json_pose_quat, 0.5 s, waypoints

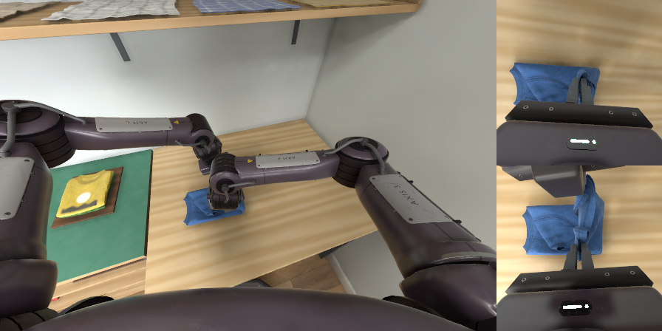R 438 83 930, 45 12 -88, 32 -95 3, 8. L 554 116 932, 26 -6 -96, 26 -96 13, 4. Base. Head 0 50. Camera 133 1 1488, 64 0 -77, 0 -100 0
{"right": {"position": [0.438, 0.083, 0.930], "rotation": [0.023, -0.958, -0.159, -0.239], "gripper": 0.008}, "left": {"position": [0.554, 0.116, 0.932], "rotation": [0.046, 0.981, 0.138, 0.127], "gripper": 0.004}, "base": [0.000, 0.000, 0.000], "head": [-0.001, 0.871]}

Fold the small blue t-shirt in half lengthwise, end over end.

{"right": {"position": [0.452, 0.075, 0.931], "gripper": 0.006}, "left": {"position": [0.570, 0.107, 0.932], "rotation": [0.047, 0.981, 0.137, 0.129], "gripper": 0.006}, "base": [-0.014, 0.003, 0.013]}
